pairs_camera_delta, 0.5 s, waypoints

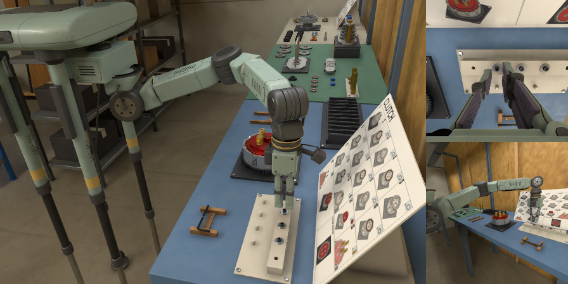R 175 135 827, 8 87 48, -30 48 -82, 19. Base. Camera 605, -8 -87 -49

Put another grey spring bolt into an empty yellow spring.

position x=+2 y=+21 z=+14 | base forward=+0 left=+0 turn_left=+0.0
